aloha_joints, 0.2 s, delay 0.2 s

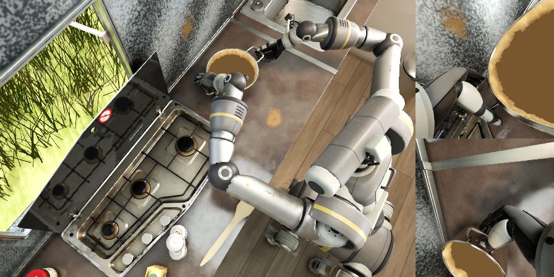R joints 123 79 -85 109 -87 52 -19, 717 -308 1004, 73 66 -19, 1 -28 -96, 12, tips 12 26 104, 18 53 106, 3 49 104, -10 51 102, -23 51 92. L joints 128 13 -87 82 52 -75 56, 794 -50 998, 19 12 -98, -96 25 -15, 81, tips 12 9 104, 17 -87 104, 4 -85 105, -11 -87 102, -23 -80 90. Torso joints 126. Camera 452 425 1933, 22 -29 -93, -83 -56 -2
[2.236, 0.232, -1.527, 1.439, 0.915, -1.314, 0.980, 1.00, 0.012, 0.009, 0.104, 0.017, -0.087, 0.104, 0.004, -0.085, 0.105, -0.011, -0.087, 0.102, -0.023, -0.080, 0.090, 2.141, 1.380, -1.479, 1.905, -1.517, 0.907, -0.339, 0.15, 0.012, 0.026, 0.104, 0.018, 0.053, 0.106, 0.003, 0.049, 0.104, -0.010, 0.051, 0.102, -0.023, 0.051, 0.092, 0.126]

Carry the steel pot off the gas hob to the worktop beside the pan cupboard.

[2.315, 0.245, -1.482, 1.472, 0.993, -1.387, 0.957, 1.00, 0.013, 0.011, 0.104, 0.017, -0.089, 0.104, 0.004, -0.090, 0.105, -0.011, -0.091, 0.102, -0.023, -0.087, 0.086, 2.161, 1.492, -1.433, 1.916, -1.411, 0.971, -0.457, 0.61, 0.013, 0.007, 0.104, 0.018, 0.071, 0.105, 0.003, 0.070, 0.105, -0.010, 0.070, 0.102, -0.024, 0.070, 0.092, 0.127]
